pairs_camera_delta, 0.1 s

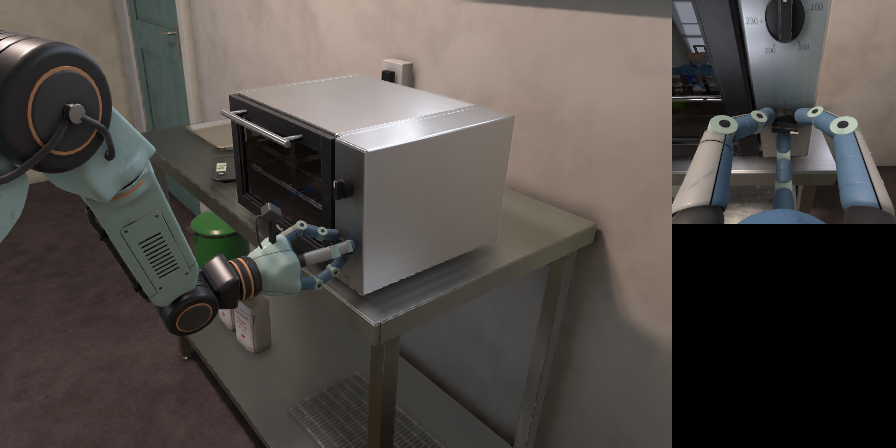R 3 36 849, 81 -25 52, 50 77 -41, 28, tips 0 -20 147, 18 12 146, -21 11 147. Camera 1404, 0 -90 -44

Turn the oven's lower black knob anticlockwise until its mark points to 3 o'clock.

position x=+1 y=+0 z=+1 rotation rx=-0.1 ry=+0.0 rz=-0.1 grip=+27 thumb thumb_x=+0 thumb_y=-20 thumb_z=-1 index index_x=+16 index_y=+8 index_z=-1 middle middle_x=-15 middle_y=+9 middle_z=-1
